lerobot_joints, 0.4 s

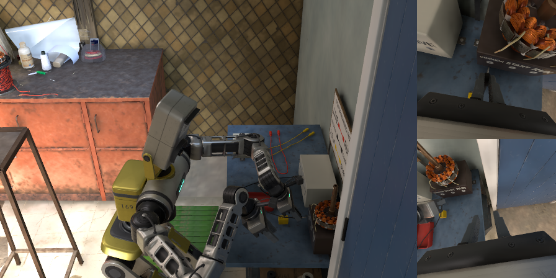R joints 86 45 -50 118 -105 103 49, 460 -167 970, 55 15 -82, 25 -97 0, 31. L joints 85 23 -78 99 -127 96 81, 533 71 835, 54 10 -84, 18 -98 0, 11. Torso joints 226. Base. Camera 521 -1236 2090, -19 80 -57, 98 21 -4
{"right_j1.pos": 85.6, "right_j2.pos": 45.3, "right_j3.pos": -49.8, "right_j4.pos": 117.9, "right_j5.pos": -104.9, "right_j6.pos": 103.2, "right_j7.pos": 48.8, "right_grip.pos": 28, "left_j1.pos": 84.7, "left_j2.pos": 22.9, "left_j3.pos": -78.1, "left_j4.pos": 99.2, "left_j5.pos": -126.6, "left_j6.pos": 96.5, "left_j7.pos": 80.7, "left_grip.pos": 10, "t1.pos": 226.2, "forward.pos": 0.0, "left.pos": 0.0, "turn_left.pos": 0.0}

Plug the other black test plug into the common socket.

{"right_j1.pos": 85.6, "right_j2.pos": 45.3, "right_j3.pos": -49.8, "right_j4.pos": 117.9, "right_j5.pos": -104.9, "right_j6.pos": 103.2, "right_j7.pos": 48.8, "right_grip.pos": 28, "left_j1.pos": 84.8, "left_j2.pos": 22.6, "left_j3.pos": -78.0, "left_j4.pos": 97.9, "left_j5.pos": -126.7, "left_j6.pos": 96.0, "left_j7.pos": 79.8, "left_grip.pos": 0, "t1.pos": 226.2, "forward.pos": 0.2, "left.pos": 0.0, "turn_left.pos": 0.0}
